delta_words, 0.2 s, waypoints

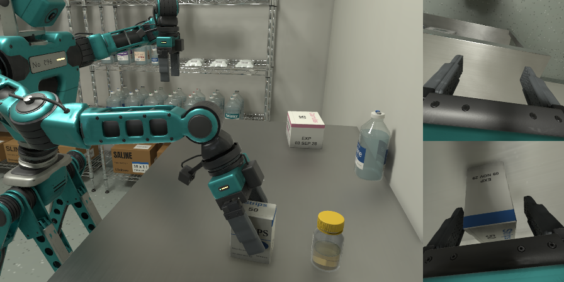R 81 353 510, 46 88 -14, 29 0 96, 94. L -136 200 1147, 0 100 0, 21 0 98, 94. Camera 405, 0 35 94, 100 0 0

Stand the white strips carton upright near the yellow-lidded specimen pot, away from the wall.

R left 1 up 1 tipaway 0
